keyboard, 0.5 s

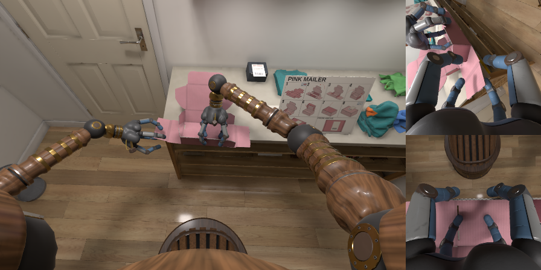R 52 820 490, -5 89 -46, -65 32 69, 90, tips 0 -55 179, 55 0 179, 0 54 179, -55 0 178. L -222 802 486, 79 58 21, -7 42 -90, 72, tips 0 46 179, 46 0 179, 0 -46 179, -47 1 179. Base. Head 0 58. Camera 1679, 0 85 53, 100 0 0

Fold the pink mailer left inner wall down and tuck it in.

R> x1 ring 2 0 0 L> d8 r35 s6 i8 e16 j1 x1 ring 1 -1 -1
